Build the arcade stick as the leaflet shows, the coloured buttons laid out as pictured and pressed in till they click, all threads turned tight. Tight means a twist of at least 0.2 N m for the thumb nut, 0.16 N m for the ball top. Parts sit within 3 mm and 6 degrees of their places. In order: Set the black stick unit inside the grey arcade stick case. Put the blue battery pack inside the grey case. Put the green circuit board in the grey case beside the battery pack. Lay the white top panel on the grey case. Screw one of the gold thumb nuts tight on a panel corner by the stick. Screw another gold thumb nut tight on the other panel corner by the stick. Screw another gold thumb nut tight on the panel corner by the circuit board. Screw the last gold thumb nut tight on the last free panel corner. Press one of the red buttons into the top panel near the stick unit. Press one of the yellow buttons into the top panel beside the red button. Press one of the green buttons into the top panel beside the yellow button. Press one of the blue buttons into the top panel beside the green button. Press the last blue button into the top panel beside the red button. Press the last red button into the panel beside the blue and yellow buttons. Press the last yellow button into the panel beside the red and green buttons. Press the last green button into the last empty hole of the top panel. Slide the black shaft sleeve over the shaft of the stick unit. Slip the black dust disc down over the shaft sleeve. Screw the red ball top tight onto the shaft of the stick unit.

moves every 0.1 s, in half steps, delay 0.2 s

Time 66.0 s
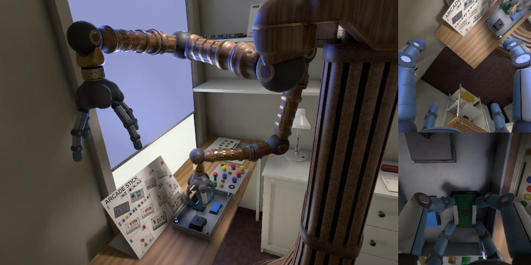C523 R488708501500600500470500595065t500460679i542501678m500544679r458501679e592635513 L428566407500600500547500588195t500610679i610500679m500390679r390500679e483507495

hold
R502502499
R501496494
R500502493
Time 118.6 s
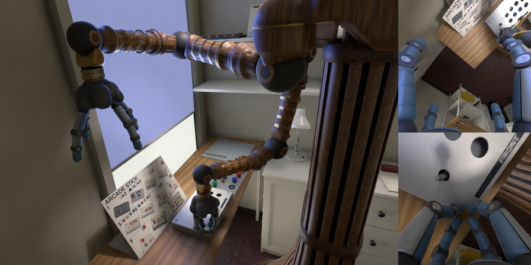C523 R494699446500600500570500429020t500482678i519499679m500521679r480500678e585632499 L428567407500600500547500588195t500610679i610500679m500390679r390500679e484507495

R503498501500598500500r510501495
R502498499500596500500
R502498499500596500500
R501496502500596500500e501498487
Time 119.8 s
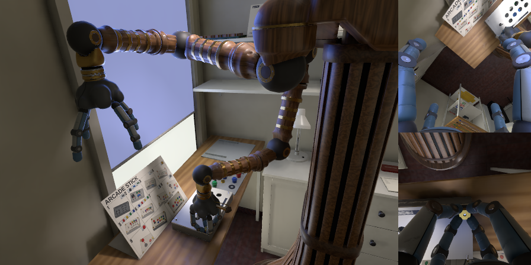C523 R495699446500600501402501483019t500481678i519499679m500520679r480499678e586631495 L428567407500600500547500588195t500610679i610500679m500390679r390500679e484507495

R500496500500598500500
R501498502501598502500
R499498503501596502500
R499496503500596500500
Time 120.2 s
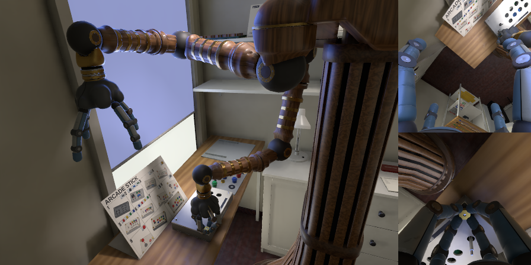C523 R495699446501600500416501554019t500481678i519499679m500520679r480499678e587631493 L428567407500600500547500588195t500610679i610500679m500390679r390500679e484507495

R501496502500596500500
R501498502501598502500
R501498502501598502500
R502496503500596500500t500507497i490501495m501490495r509501495e504498485
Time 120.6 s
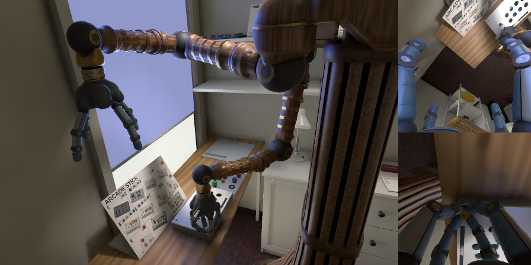C523 R494699446501600500474500596019t500481678i519499679m500520679r480499678e588631492 L428567407500600500547500588195t500610679i610500679m500390679r390500679e484507495

R502496503500582500500t500503499i496500498m500496498r504501498
R501498502501562502500t500500499i501500500m500501500r500501500
R501498502501524502500t500499500i501500500m500501500r499500500
R502498503500484500500t500498500i502500500m500501500r499500500
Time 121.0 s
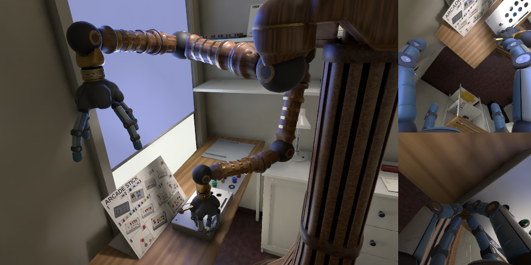C523 R494699446501600500542500591020t500481679i519499679m499520679r480499679e589631490 L428567407500600500547500588195t500610679i610500679m500390679r390500679e484507495

R504498502500446500500t500498500i502500500m500502500r498500500
R503498501500418500500t500496500i505500500m500504500r496500500
R503498501500406500500t500495500i505501500m501505500
R503500501500404500500r497500500
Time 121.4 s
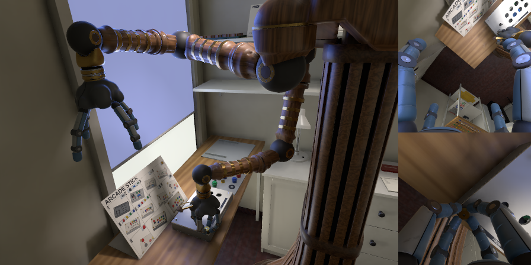C523 R494699446500600500536500593024t500478679i521499679m499522679r477499679e589631490 L428567408500600500547500588195t500610679i610500679m500390679r390500679e484507495

R503500501498406501500i503501500
R503498501498406501500r499501500
R504498502500406500500i501500500
R503498501500404500500e493498497
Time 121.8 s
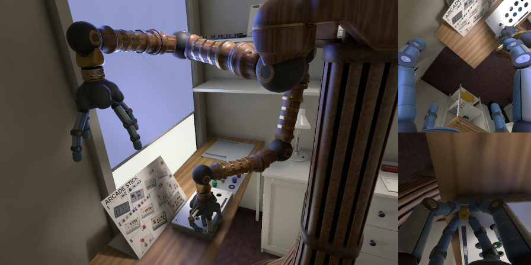C523 R494699446500600500465500594034t500473679i526500679m500527679r474499679e588631492 L428567407500600500547500588195t500610679i610500679m500390679r390500679e484507495

R503498501500404500500
R503498498500406500500
R503500501500406500500
R501498502500406500500
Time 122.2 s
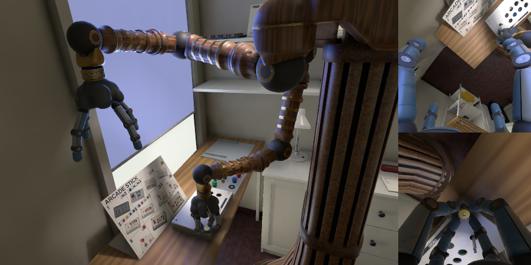C523 R494699446500600500411500546034t500473679i527500679m500527679r473500679e588631494 L428567408500600500547500588195t500610679i610500679m500390679r390500679e484507495

R502498503500406500500
R503498501500406500500
R503498501500406500500
R503498501500404500500
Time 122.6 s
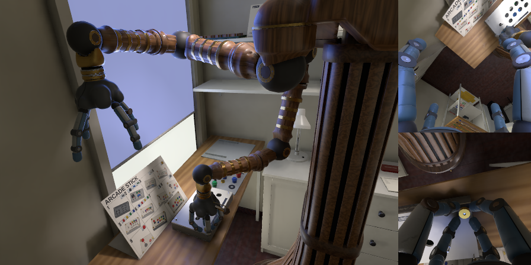C523 R494699446500600500403500476034t500473679i527500679m500527679r473500679e587631495 L428567407500600500547500588195t500610679i610500679m500390679r390500679e484507495

R503500501500404500500
R503500501500406500500e496498498
R503498501500406500500
R503498501500406500500
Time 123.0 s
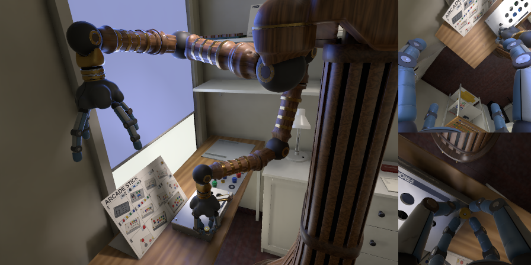C523 R494699446500600500443500417034t500473679i527500679m500527679r473500679e586632497 L428567407500600500547500588195t500610679i610500679m500390679r390500679e484507495

R501498502501406502500
R503498501500406500500
R503498501500404500500
R503498501498404501500t500501500m500499500r501500500
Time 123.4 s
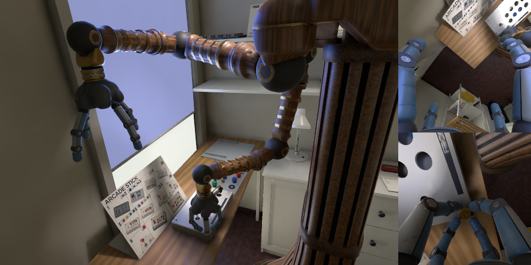C523 R494699446500600500512500401034t500473679i527500679m500527679r473500679e585631497 L428567407500600500547500588195t500610679i610500679m500390679r390500679e484507495

R503500501498420501500t500505500i495500500m500494500r506500500
R503500501500444500500
R503500501500470500500t500505500i495500500m500494500r506500500
R503498501500490500500t500505500i495500500m500493499r506500499
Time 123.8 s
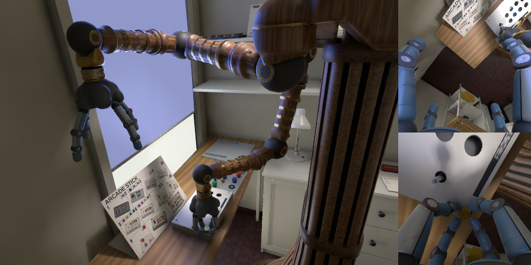C523 R494699446500600500572500431031t500475679i526500679m500526679r474500679e585632499 L428567407500600500547500588195t500610679i610500679m500390679r390500679e484507495

Rt500505500i495500500m500498499r506500499
Rt500501499i498500499m500496498r503500499
Rt500504497i493500496m500492496r507500496
R504500502500514500500t500509494i487500492m500484492r514500492
